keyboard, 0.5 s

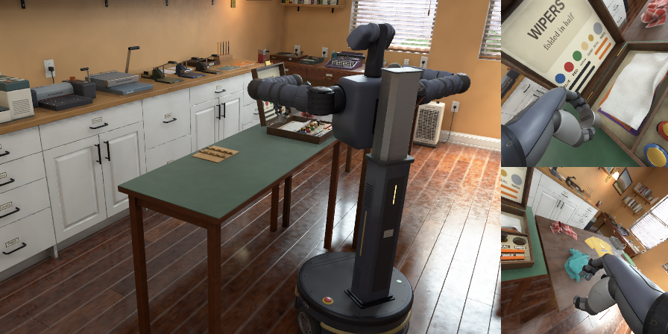R 680 527 2388, -4 98 17, -23 -18 96, 39, tips 15 20 124, 24 74 126, 7 74 125, -10 40 66, -21 39 59. L 185 608 2302, 0 100 0, 55 0 -83, 35, tips 15 -23 124, 24 -72 125, 6 -73 125, -10 -43 56, -22 -42 51. Base. Camera 1510, 1 37 93, 100 -3 0

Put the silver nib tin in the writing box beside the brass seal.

R> x1 L> x15 B 0 0 -3.8
